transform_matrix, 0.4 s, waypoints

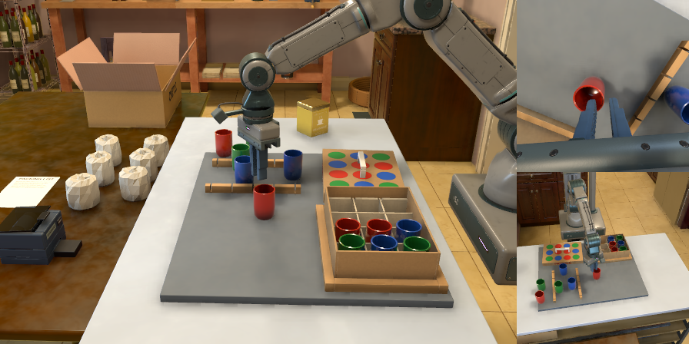R 652 42 117, -2 4 -100, 50 -87 -4, 17. Base. Camera 613 1116 632, 3 -90 -43, -100 -4 0
matrix: 0.866 0.500 -0.019 0.652 0.500 -0.865 0.037 0.042 0.002 -0.042 -0.999 0.117; gripper: 0.017
base: 0.000 0.000 0.000

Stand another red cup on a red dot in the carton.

matrix: 0.866 0.500 -0.018 0.651 0.500 -0.865 0.037 0.043 0.003 -0.041 -0.999 0.080
